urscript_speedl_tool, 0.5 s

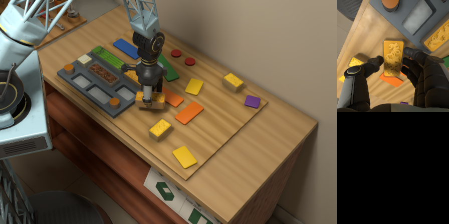R -50 1145 1085, 0 100 0, 12 0 99, 48, tips 0 -36 176, 30 35 178, 0 34 178, -30 34 178. Base. Camera 1243, 1 75 66, 100 -2 0

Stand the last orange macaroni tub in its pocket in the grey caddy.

speedl(in_tool([0.125, 0.026, -0.075, 0.00, 0.01, 0.34]), a=5)
rq_move(200)
set_thumb([0.000, 0.000, 0.000])
set_index([0.000, 0.000, 0.000])
set_middle([0.000, 0.000, 0.000])
set_ring([0.000, 0.000, 0.000])
set_base([0.000, 0.000, 0.000])
